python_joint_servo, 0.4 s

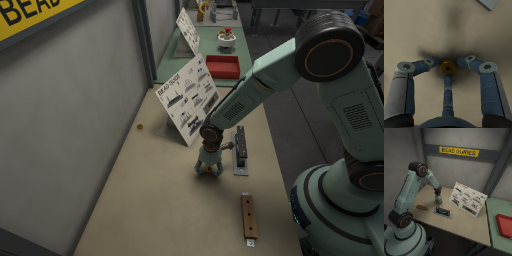R joints 16 27 117 5 28 -105, 401 -126 16, 0 0 -100, 10 100 0, 42, tips 0 -29 146, 25 15 146, -25 15 147. Torso joints 274. Base. Camera 449 312 703, 3 -70 -71, -100 -4 -1
arm.servo_j([0.288, 0.479, 2.035, 0.080, 0.491, -1.831])
arm.gripper.move(0.042)
arm.move_thumb(0.000, -0.029, 0.146)
arm.move_index(0.025, 0.015, 0.146)
arm.move_middle(-0.025, 0.015, 0.147)
torso.move(0.274)
base.move(0.000, 0.000, 0.000)

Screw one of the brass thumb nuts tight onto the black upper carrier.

arm.gripper.move(0.030)
arm.move_thumb(0.000, -0.022, 0.146)
arm.move_index(0.021, 0.012, 0.146)
arm.move_middle(-0.019, 0.011, 0.146)
